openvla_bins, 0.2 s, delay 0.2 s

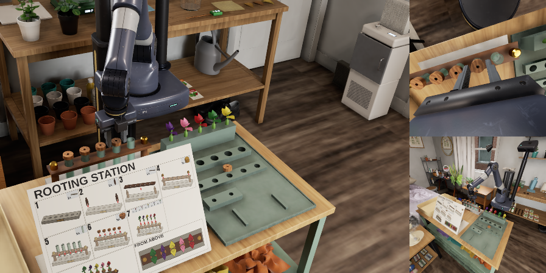R -269 11 1484, -12 70 71, 84 -31 44, 38. Base. Camera 1019, 8 -81 -58

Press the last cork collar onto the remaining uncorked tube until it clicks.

128 125 126 128 128 128 98 128 128 128
